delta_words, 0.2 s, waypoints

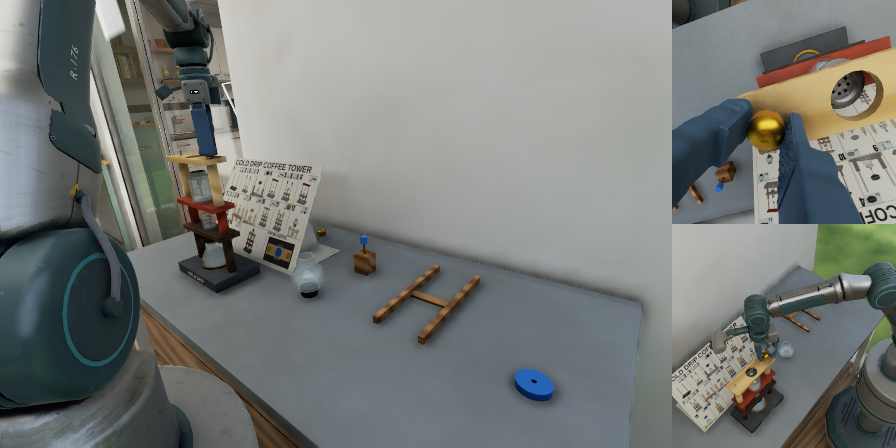R -301 87 803, -1 100 0, -24 0 97, 28. Base. Camera 423, -3 34 94, 100 7 0

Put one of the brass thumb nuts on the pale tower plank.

R right 9 away 1 cw 29 close 9 B500500500
